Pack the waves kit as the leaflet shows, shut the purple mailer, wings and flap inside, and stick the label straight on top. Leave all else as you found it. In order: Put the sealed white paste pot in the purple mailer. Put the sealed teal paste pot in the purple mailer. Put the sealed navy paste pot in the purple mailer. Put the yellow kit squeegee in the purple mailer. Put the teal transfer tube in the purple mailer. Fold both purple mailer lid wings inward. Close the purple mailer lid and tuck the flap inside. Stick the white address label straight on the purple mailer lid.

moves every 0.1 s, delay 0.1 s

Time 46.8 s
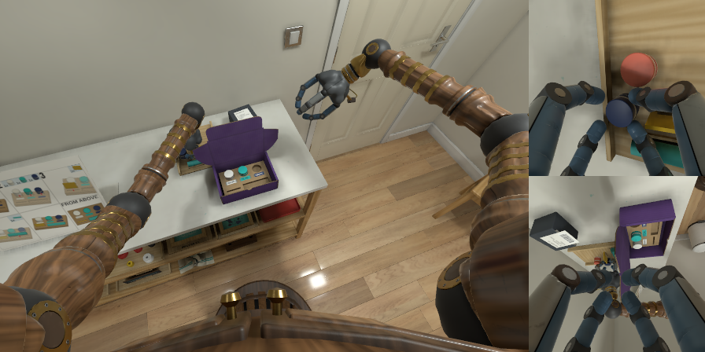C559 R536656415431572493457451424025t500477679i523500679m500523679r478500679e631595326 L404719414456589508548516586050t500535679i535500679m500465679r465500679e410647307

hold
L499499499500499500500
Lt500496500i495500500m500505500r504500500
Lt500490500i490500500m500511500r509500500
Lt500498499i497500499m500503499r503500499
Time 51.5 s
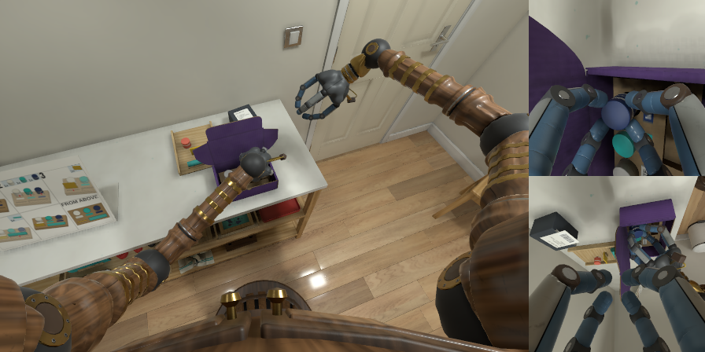C559 R536656415431572493457451424025t500477679i523500679m500523679r478500679e631595326 L491713393501582558587528459037t500529678i529500678m500473677r470500678e421669274

hold
hold
Lt500494497i490501495m501506497r511500495
hold
L498499499
hold
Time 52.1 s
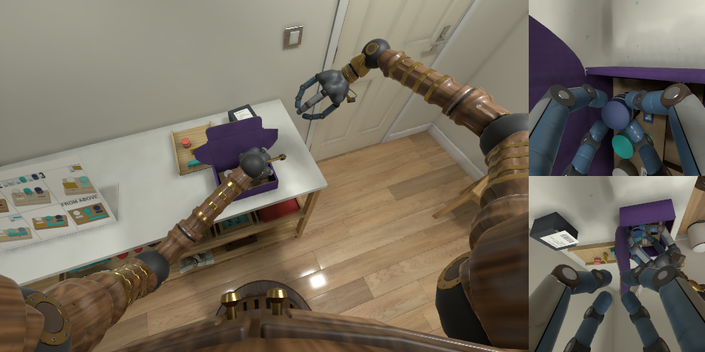C559 R536656415431572493457451424025t500477679i523500679m500523679r478500679e630595326 L491713393501581558587528459037t500529678i529500678m500472677r470500678e421669274

hold
hold
L499500499498500500500
L499501500496500501500
L499502500497500501500
L499503499
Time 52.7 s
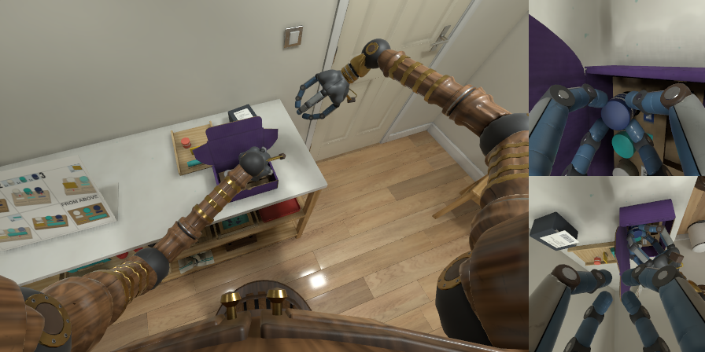C559 R536656415431572493457451424025t500477679i523500679m500523679r478500679e630595327 L491714393501583556587527459037t500529678i529500678m501472677r470499678e421668276

L499505498499500499500
L499507498497500499500
L498506501491500497500
L498503504487500495500
L497500504489500496500
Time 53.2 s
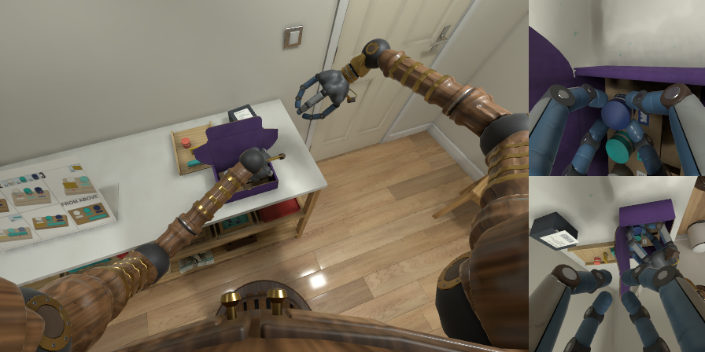C559 R536656415431572493457451424025t500477679i523500679m500523679r478500679e630595327 L490717394503588547588521457037t500529678i529500678m501472677r470499678e420665283

hold
L499498499498501499500
Lt500495498i492500497m500505499r508501497
L499499498500500500500t500498499i497500499m500502499r503500499
Lt500501500i501500500m500499500r499500500
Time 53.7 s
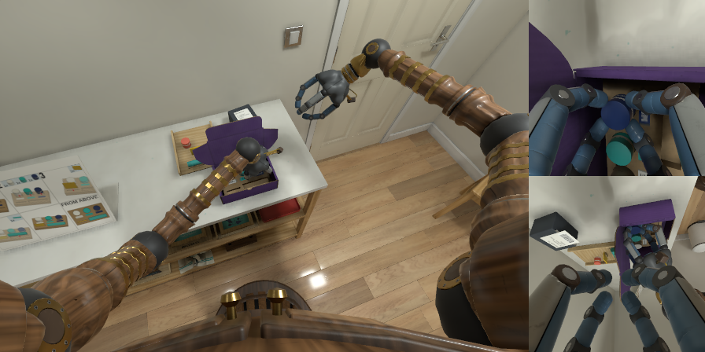C559 R536656415431572493457451424025t500477679i523500679m500523679r478500679e631595326 L490717394506591540588515454037t500529678i530500678m501472677r470499678e419663285

Lt500502500i501500500r499500500
Lt500502500i502500500m500498500r498500500
L499499499t500502500r498500500
hold
Lm500498500r498500500
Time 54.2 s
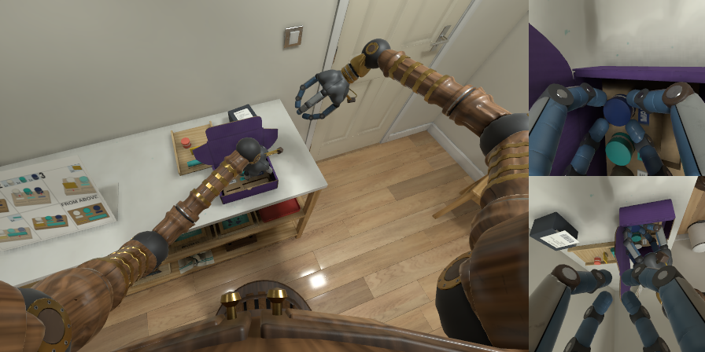C559 R536656415431572493457451424025t500477679i523500679m500523679r478500679e631595326 L490718394505591540588515455041t500531678i532500678m500471678r468499678e420663285

hold
hold
L498490498m501498500e496496505
L495479496t500499501i499500501m500499502r500501501e494497504
L484473488t500494501i496500501m500504502r506501501e491502493
L473472479t500497501r510500501e489507480
